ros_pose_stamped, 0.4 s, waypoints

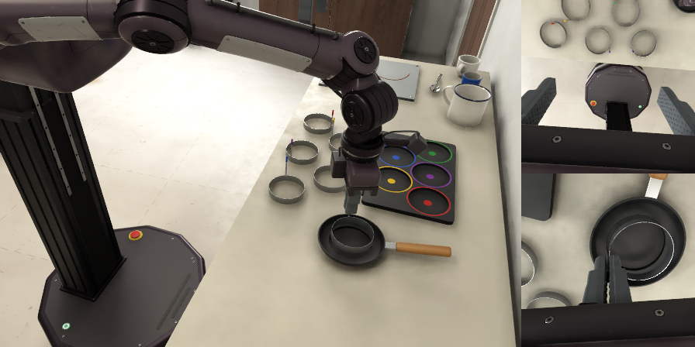R 646 -50 67, 0 0 -100, 34 -94 0, 3. L 510 121 335, 0 0 -100, 0 -100 0, 110. Camera 681 -646 624, -25 72 -64, 94 34 0
right_pose: {position: {x: 0.6464, y: -0.0497, z: 0.0667}, orientation: {x: 0.985, y: 0.174, z: 0.002, w: 0.001}}
right_gripper: {position: 0.0027}
left_pose: {position: {x: 0.5101, y: 0.1212, z: 0.3348}, orientation: {x: -1.000, y: 0.000, z: 0.001, w: 0.000}}
left_gripper: {position: 0.1100}

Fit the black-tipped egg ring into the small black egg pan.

right_pose: {position: {x: 0.6457, y: -0.0475, z: 0.0567}, orientation: {x: 0.985, y: 0.170, z: 0.001, w: -0.002}}
right_gripper: {position: 0.0000}
left_pose: {position: {x: 0.5095, y: 0.1213, z: 0.3342}, orientation: {x: -1.000, y: 0.000, z: 0.000, w: 0.001}}
